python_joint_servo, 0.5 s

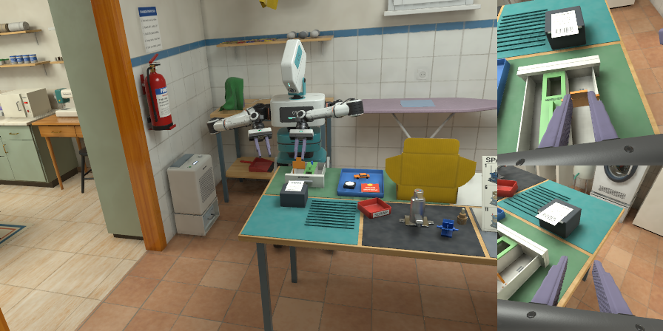R joints 75 59 -67 139 -134 73 61, 496 -144 158, 77 28 -57, 34 -94 0, 42. L joints 106 20 -99 133 -123 92 110, 432 35 114, 70 -6 -71, -8 -100 0, 27. Torso joints 258. Base. Camera 2432 240 907, -90 -22 -38, -20 97 -9
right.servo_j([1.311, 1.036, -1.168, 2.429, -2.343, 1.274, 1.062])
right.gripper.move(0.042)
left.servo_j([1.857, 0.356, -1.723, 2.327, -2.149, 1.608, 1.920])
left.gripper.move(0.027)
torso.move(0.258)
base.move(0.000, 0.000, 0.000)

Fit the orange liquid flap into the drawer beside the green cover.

right.servo_j([1.311, 1.037, -1.168, 2.429, -2.344, 1.273, 1.062])
left.servo_j([1.849, 0.357, -1.725, 2.335, -2.158, 1.607, 1.931])
left.gripper.move(0.001)
